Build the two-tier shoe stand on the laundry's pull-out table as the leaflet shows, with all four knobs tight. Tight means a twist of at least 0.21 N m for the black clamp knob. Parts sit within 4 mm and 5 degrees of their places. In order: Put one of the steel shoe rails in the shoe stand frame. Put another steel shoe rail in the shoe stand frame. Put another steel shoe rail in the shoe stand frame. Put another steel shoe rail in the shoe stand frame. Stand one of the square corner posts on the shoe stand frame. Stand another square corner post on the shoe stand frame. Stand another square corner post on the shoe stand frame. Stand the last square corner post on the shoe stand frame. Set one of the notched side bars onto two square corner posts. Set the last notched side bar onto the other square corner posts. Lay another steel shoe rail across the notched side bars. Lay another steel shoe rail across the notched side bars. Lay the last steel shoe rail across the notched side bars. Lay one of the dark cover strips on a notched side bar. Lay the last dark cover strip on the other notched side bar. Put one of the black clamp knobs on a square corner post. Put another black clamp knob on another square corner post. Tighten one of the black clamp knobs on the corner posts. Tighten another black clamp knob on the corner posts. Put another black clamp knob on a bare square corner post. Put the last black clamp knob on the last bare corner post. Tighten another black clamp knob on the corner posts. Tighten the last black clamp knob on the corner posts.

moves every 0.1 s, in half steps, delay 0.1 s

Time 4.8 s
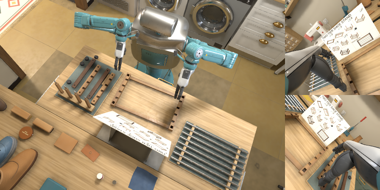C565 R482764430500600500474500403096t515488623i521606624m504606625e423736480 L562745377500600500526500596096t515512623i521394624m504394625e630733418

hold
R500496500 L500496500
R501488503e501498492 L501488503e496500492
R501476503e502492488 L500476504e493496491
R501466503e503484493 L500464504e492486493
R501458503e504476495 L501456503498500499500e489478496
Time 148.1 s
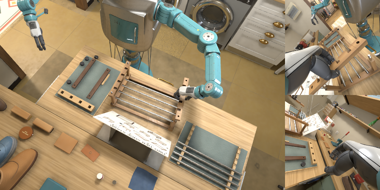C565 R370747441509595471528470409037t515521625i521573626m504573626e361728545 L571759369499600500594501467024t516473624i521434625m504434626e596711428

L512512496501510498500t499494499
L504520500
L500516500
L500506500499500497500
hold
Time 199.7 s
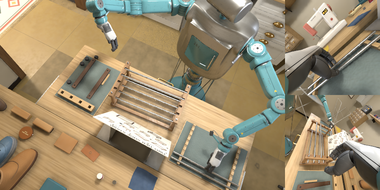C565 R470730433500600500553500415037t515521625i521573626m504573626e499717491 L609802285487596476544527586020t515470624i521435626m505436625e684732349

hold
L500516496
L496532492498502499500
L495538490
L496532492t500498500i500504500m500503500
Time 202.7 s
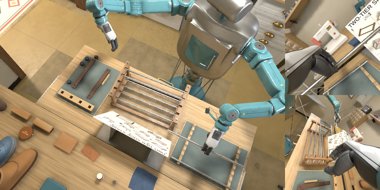C565 R470730433500600500553500415037t515521625i521573626m504573626e499717491 L591759304493598481543520588007t515463624i521441625m504440625e679715347

L426498583503498497500
L427500586503500497500
L427500586503500497500
L427500586503498497500e411488505
L428502584503498497500e408488510
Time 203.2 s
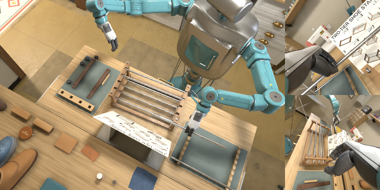C565 R470730433500600500553500415037t515521625i521573626m504573626e499717491 L572759326496599484542516589007t515463624i521441625m504440625e660712345

L428500584503498497500e408490517
L428502584e408494523
L428504584503500499500e408496529
L428506584504500500500e407502536
L427508586505498498500e409502543
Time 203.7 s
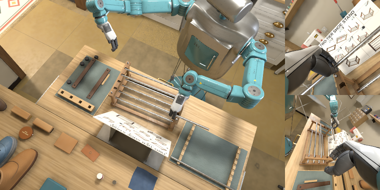C565 R470730433500600500553500415037t515521625i521573626m504573626e499717491 L551760351498599487541513590007t515463624i521441625m504440625e630710352

L428506584e408504551
L428506584503500499500e412506557
L428508584503500499500e416506564
L430508583503498499500e423508569
L440506574503498499500e432508568
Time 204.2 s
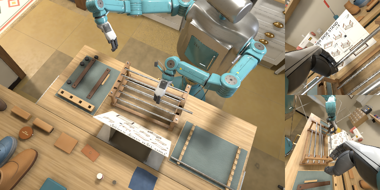C565 R470729433500600500553500415037t515521625i521573626m504573626e499717491 L534762371501599489540510591007t515463624i521441625m504440625e612711364

L453506557503500499500e452508554
L470508536e469506537
L486518514
L497518503
L500512500
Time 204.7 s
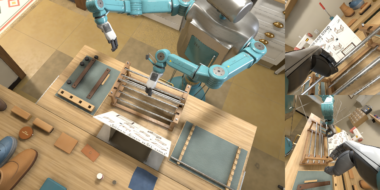C565 R470730433500600500553500415037t515521625i521573626m504573626e499717491 L525765381502600491539508592007t515463624i521441625m504440625e601714377

hold
hold
L501500498
hold
hold
L500504500499498497500
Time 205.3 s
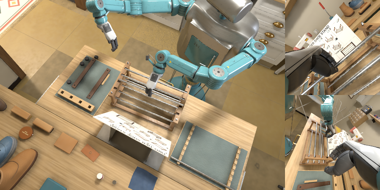C565 R470730433500600500553500415037t515521625i521573626m504573626e499717491 L525766381501600491540508591007t515463624i521441625m504440625e601714376

L501510498
L501518498
L500522500
L495516502e497524503
L492506504e493522506
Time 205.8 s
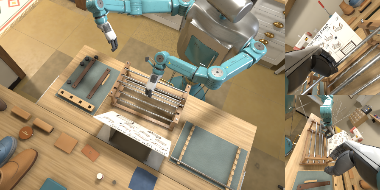C565 R470730433500600500553500415037t515521625i521573626m504573626e499717491 L525769381503599490539508592007t515463624i521441625m504440625e600718377

L493502502500498500500
hold
hold
hold
L502506501501500503500
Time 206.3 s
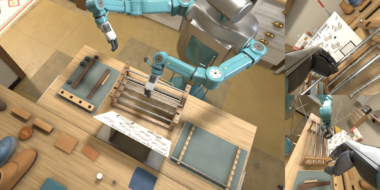C565 R470730433500600500553500415037t515521625i521573626m504573626e499717491 L524770381503599490538508592007t515463624i521441625m504440625e599719378

L502510501502500505500
L503514499502500507500
L505516498502500507500t500490497i500506498
Lt500497499i500502499m500501499
Lt500501500i500499500m500499500
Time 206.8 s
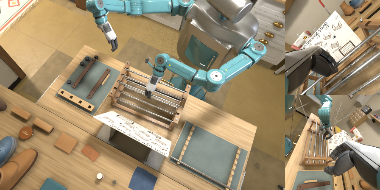C565 R470730433500600500553500415037t515521625i521573626m504573626e499717491 L525773381498600492538508592008t515463624i521441625m504440625e601721376

Lt500501500i500499500m500498500
Lt500501500i500498500m500498500
Lt500502500i500498500m500497500
Lt500504500i500496500m500497500
Lt500503500i500498500m500499500
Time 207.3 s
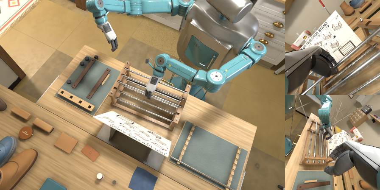C565 R470730433500600500553500415037t515521625i521573626m504573626e499717491 L525773381498600492538508592015t515466624i521437625m504436625e601721375

Lt500503500
L500486500t500503500
L500464500
L518454492
L543460478497500501500
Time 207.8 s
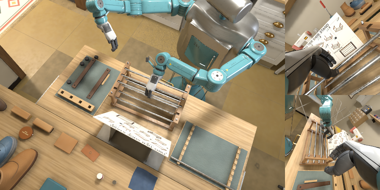C565 R470730433500600500553500415037t515521625i521573626m504573626e499717491 L525768381498600492538509592019t515470624i521436625m504436625e601720375

L567460465
L580456458497502501500e567470435
L585450455497502501500e575464438
L588450454496502500500
L586462447
